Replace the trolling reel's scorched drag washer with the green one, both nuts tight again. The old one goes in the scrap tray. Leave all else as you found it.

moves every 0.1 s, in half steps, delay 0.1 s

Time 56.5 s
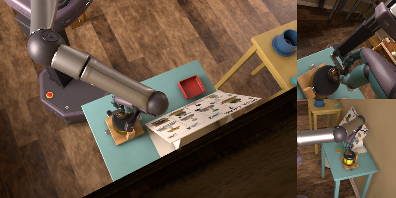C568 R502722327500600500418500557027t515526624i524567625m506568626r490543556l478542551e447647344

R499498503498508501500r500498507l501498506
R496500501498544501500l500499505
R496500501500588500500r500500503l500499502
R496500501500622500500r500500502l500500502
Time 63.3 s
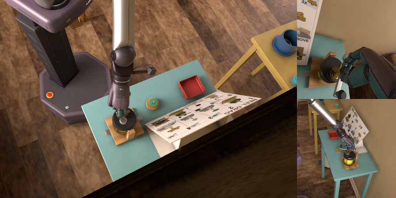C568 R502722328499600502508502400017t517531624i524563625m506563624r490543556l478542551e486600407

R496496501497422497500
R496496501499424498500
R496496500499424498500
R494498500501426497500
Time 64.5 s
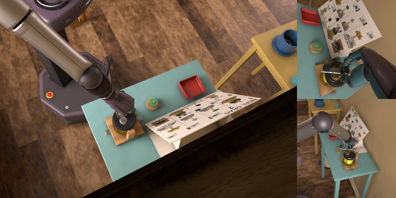C568 R502722328498600500598502483017t513531624i523562625m505565625r490543556l478542551e408620355

R494496496503362497500
R496496495503356497500
R497498497504354499500e575616451
R497498497504354499500
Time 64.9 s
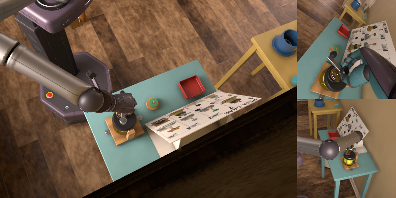C568 R502722328499600499584501554017t514531624i523563625m505564625r490543556l478542551e407645345

R499498498503354501500
R499496498503352501500
R500496500501352502500e643522491
R500496500501352502500
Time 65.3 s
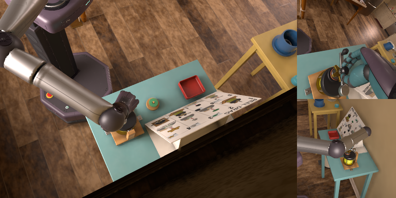C568 R502722327501600499519501598017t514531624i524563625m505565625r490543556l478542551e427652341

R501496502501354504500e623490512
R501496502501354504500
R501496502501362504500t501512496i499493498m500494498
R499496503501400504500t500504499i500498499m500498499
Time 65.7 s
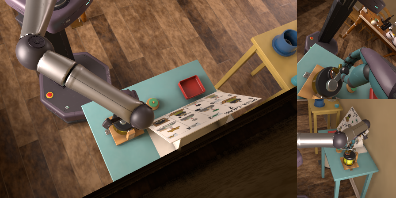C568 R502722327501600500443501582017t514531624i523563625m505565625r490543556l478542551e444649343

R499496503499440503500t500499500i500501500m500501500
Rt500497500i500504500m500504500
hold
hold
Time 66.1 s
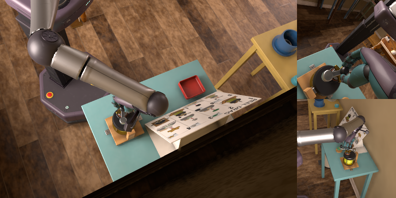C568 R502722327500600500418500558023t514528624i524565625m505567625r490543556l478542551e447647344

Rm500499500
Rm500499500
Rt500499500i500501500r500499502l500499501
R499498503500510500500
R499498503500550500500m500501500r500500503l500500503
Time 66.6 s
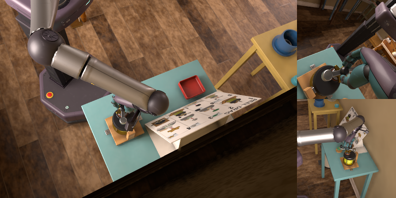C568 R502722327500600500418500557025t514527624i524567625m505567625r490543557l478541551e447647344

R496500501500592500500t501499500m501501500r500500504l500499503
R496500501502624499500i500501500r500499503l501497504
R496498500502640499500t501499500r500499503l501498504e415514486
R496498501502646499500l501499503
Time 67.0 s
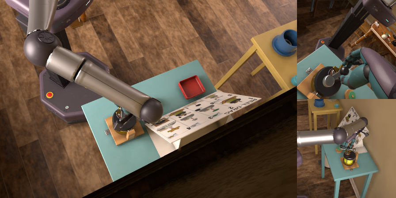C568 R502722327500600499453501588027t514526624i524568625m506568625r490542561l478539555e440649342

R496498501502648499500r500500502
R497496503501648497500r500500502l500500502e364482504
R498496505501648497500r500500502
R498496505501648497500r500500502
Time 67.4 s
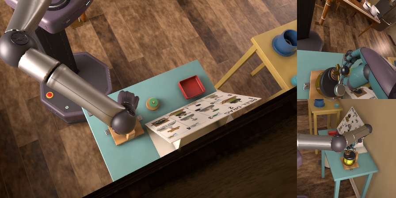C568 R501722327499600499531501595028t515526624i524568625m506568625r490541563l479539558e420646342

R498496505501648497500
R498498505501648497500r500499501e405412548
R498498505499648496500r500499501
R498498507499648496500
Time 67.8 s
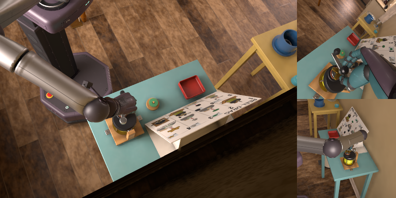C568 R502722327498600500590502544028t515526624i524568625m506568625r490541565l478539559e405634349

R498498507499644496500
R498498507499628496500
R497496503497612497500
R498492501497598497500
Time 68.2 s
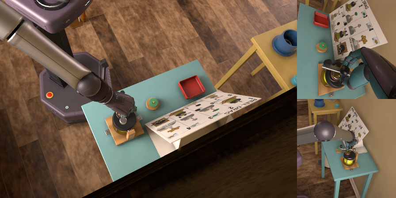C568 R502723328498600502595502470028t515526624i524568625m506568625r490540566l478539559e421607361

R497488497495590498500
R499488496495582498500
R497488497496578500500m500499500
R497490497496576500500
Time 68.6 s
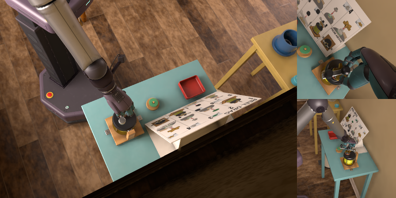C568 R502723329500600502571502429028t515526624i524568625m506569625r490540566l478539559e449594378

R499490496496574500500
R499492498496574501500
R500494500498572501500
R500494500498572501500
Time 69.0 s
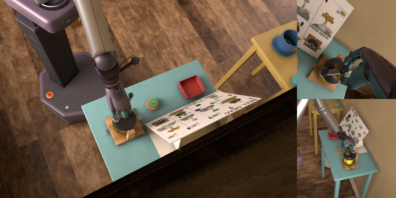C568 R501723328500600502537502407027t515526624i524568625m506568625r490540566l478539559e474595396

R503494501498576501500
R504492500496584501500e667630677
R506490500496592501500e651660670
R506488500496606501500e630690649
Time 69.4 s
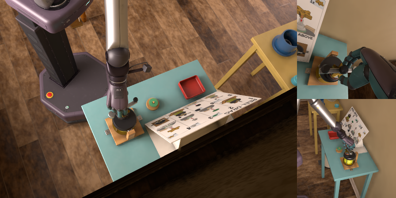C568 R501723328500600502494502400027t515526624i524568625m506568625r490540566l478539559e499611420

R504490499496622501500
R504492499496636501500
R502494499497642503500
R498496501499646503500
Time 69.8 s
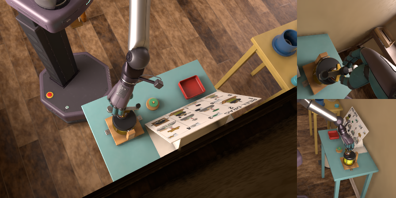C568 R502722328501600501434502425027t515526624i524568625m506568625r490540566l478539559e513640431

R496498500501648502500
R494498500501648502500e501558373
R494498500503648501500
R494498500503648503500
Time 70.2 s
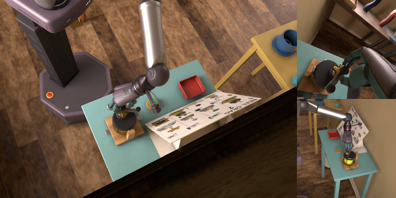C568 R503722327501600499400501495027t515526624i524568625m506568625r490540566l478539559e514650415

R493496498504648500500
R493496498504648500500e451486360
R493496498504646499500t500501500i500499500m500498500
R494494500504616499500t500503500i500496500m500495500
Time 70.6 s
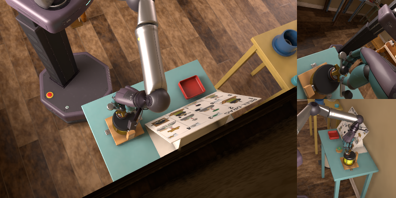C568 R502722327500600498427501569027t515526624i524568625m506568625r490540566l478539559e508650393

R496494501504574499500
Rt500503500i500496500m499500500
R498498501502514499500t500503500i500496500m500501499
Rt500499500i500501500m500498499
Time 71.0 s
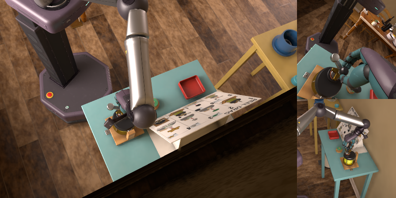C568 R502722327500600500461500592022t515528624i524565625m506566625r490540566l478539559e505648387

Rt501505499i499498499m500495499r500500499
Rt501508498i499496499m500493499r500500497l501501497
Rt501505499i500497499m500496499
Rt501506498m500496498r500500497
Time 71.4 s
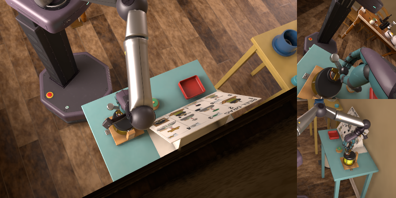C568 R502722327500600500462500593019t515529624i523564625m506564625r490541564l479539558e505648387

R498498501500468500500t501508498i500497499m500495498r500500497l501500498
R498498501500424500500l500500498
R501498502498386501500t500509498i499496499m500494498r500500497l500500498e536510576
R501498502498364501500l500500498
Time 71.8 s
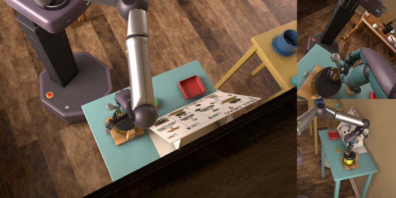C568 R502722327500600500443500582019t516530624i524564625m506564625r490540561l479540555e507648392

R501498502498356501500r500501497l500501498
R501498502501354502500t500510497i499495499m500494498l500501498e535492632
R499498503501352502500t500512497i499494499m500493498r500501498
R499498503499352503500t500513496m499492497l500501499
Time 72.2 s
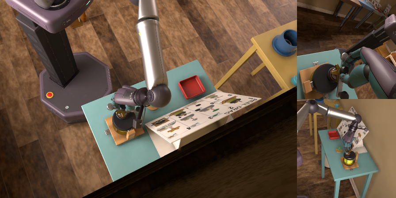C568 R502722327501600500402501519018t516530624i524563625m506564625r490541558l479540552e513647412

R499498503498352501500i499494498r499501499l500501499
R499498503496352501500
R497498503496352501500r500501499
R497498503496352501500
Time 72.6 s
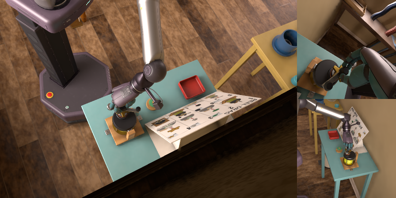C568 R502722327501600501418501442018t516530624i523563625m505563625r490542557l478542551e512636429

R495498504498360501500
R494500502498372501500
R494500502497384499500
R495498504497398499500t498513496m501494498r499501499
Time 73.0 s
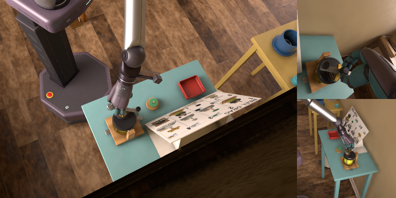C568 R502722328499600502480502402018t517530624i523563625m505562624r490542556l478542551e498610420

R497496503497410497500
R497496503497418497500
R496496501499422496500
R496496501499424498500t497512497
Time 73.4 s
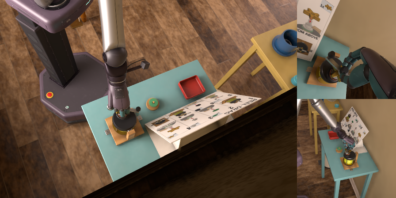C568 R502722328499600501530501405018t516531623i524564625m506563625r490543556l478542551e474595397

R496496501499426498500
R496498501499426498500
R496498501501426497500
R496500501501426497500
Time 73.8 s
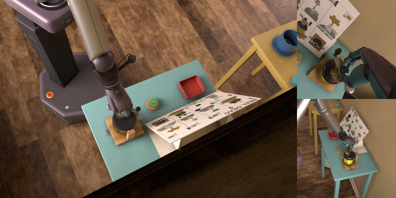C568 R502722328498600500566501425018t514531624i524564625m507564625r490543556l478542551e450594379

R496498500501426497500
R496498500501426497500m499491497
R495498498501420497500e306626401
R495498498502404499500
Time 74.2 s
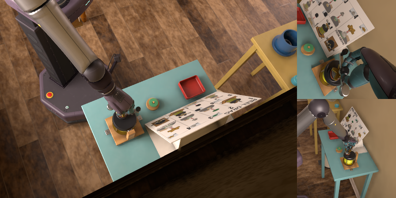C568 R502722328498600500590501457018t513531624i523563625m506565625r490543556l478542551e421605362

R495498498503388497500
R494496496503372497500t502512496
R494496496503362497500
R494498496503356497500
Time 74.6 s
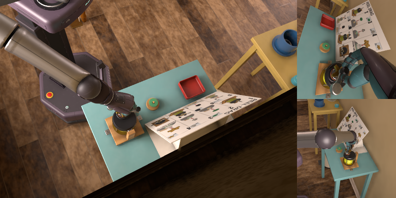C568 R502722328498600499599502517018t514530624i523563624m505563625r490543556l478542551e402635349

R495498498504352499500
R496498500504352499500
R497496499503352501500e632554469
R497496499503352501500
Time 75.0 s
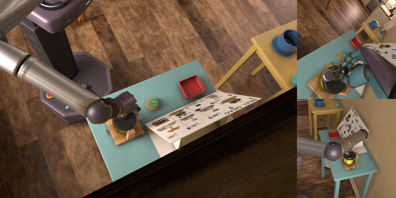C568 R502722327500600499556501583018t515531623i524564625m505564625r490543556l478542551e416649342

R498496501503354503500
R498496501501358504500e629514500
R498494501501372504500
R498490501501408504500
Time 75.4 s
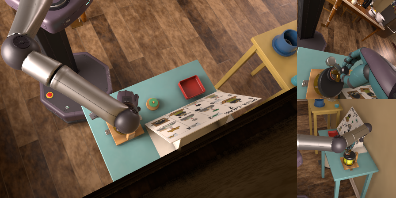C568 R502722327501600499481501598018t514531623i524563625m505564625r490543556l478542551e436652341

R498488501e544486508
R498488501501478502500t500509497i499495499m501493497e524484506
Rt500507499i500497500m501494498
hold
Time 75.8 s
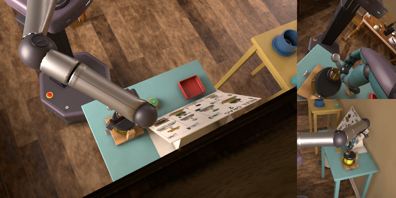C568 R502720327500600500452500588018t514530623i523563625m506564625r490543556l478542551e441650342

Rt500508498
hold
hold
R490488506500524500500t501509498i499497499
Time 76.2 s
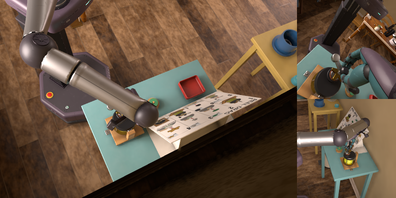C568 R502720327500600500451500587018t513530624i524563625m507564625r490543556l478542551e442650342

R478478511500548500500t502509498
R457476517500578500500m499493497
R439482524500598500500t502511497i499496498e361478501
R426492529500616500500t501512497m499492497e327474515
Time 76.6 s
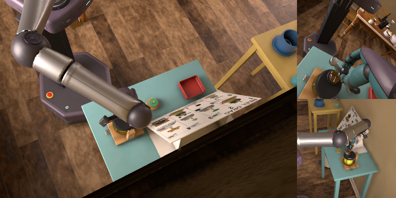C568 R498718328500600500476500597018t514530624i524563625m506564625r490543556l478542551e429646342

R419500534500626500500t501513496i499495498m500492497e309470533
R415512536501632497500e305466551
R418522537501636497500e312466568
R423538535501636497500e331462580
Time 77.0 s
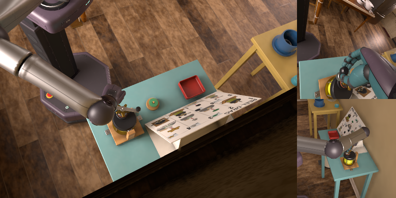C568 R486718333499600499542501591018t514530624i524563625m506563625r490543556l478542551e400641348

R433550531501636497500
R449562524501628497500
R464566518501618497500
R477566513501598497500
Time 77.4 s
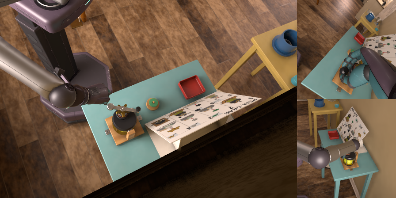C568 R476726337499600500591501540018t514530624i524563625m506563625r490543556l478542551e382634360

R487568510499576496500
R493588505499548498500
R497610503
R499626503
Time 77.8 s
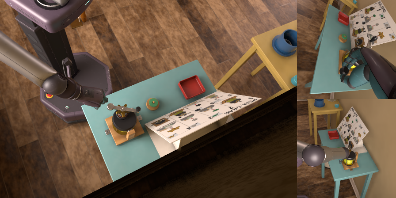C568 R474739338500600501600500501018t514530624i524563625m506563625r490543556l478542551e384632359

R499630503497504499500
R499618503
R499602503
R500578504
